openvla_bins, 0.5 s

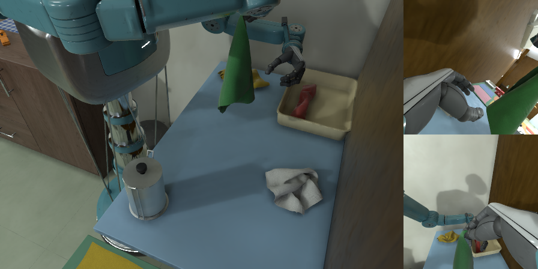R 108 -278 717, -28 12 95, 80 -52 30, 0, tips 13 46 124, 22 50 126, 4 48 126. L 224 -177 930, -78 56 -29, -60 -54 59, 44, tips 15 -18 124, 21 -77 125, 4 -77 125. Base. Camera 1582, 0 -72 -70

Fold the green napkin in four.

128 128 128 128 128 128 0 128 128 128 128 128 128 128 128 128 108 112 81 127 122 129 81 128 123 127 128 131 128 128 131 128 128 128 128
